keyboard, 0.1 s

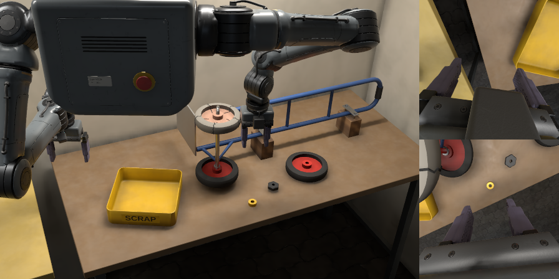R 144 999 1389, 0 100 0, 100 0 9, 58. L -425 1026 1347, 0 100 0, 100 0 -1, 94. Base. Camera 1242, 0 58 81, 100 0 0

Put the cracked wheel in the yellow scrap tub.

R> a7 r21 w8
